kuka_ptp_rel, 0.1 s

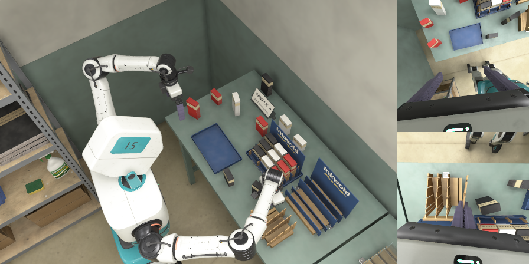R joints 101 30 -108 75 -78 80 -136, 558 -192 120, 0 0 -100, 2 100 0, 3. L joints -10 138 40 101 -38 98 -143, 348 271 412, 0 0 -100, 0 -100 0, 128. Torso joints 405. Base. Camera 139 -687 1716, 16 51 -84, 91 -41 -8

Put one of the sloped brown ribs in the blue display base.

R: PTP_REL {A1 0.77, A2 -1.66, A3 0.44, A4 -1.42, A5 0.77, A6 1.10, A7 3.99}
R: GRIP(0.0)
L: PTP_REL {A1 0.02, A2 -0.02, A3 0.00, A4 -0.06, A5 0.00, A6 0.06, A7 -0.04}
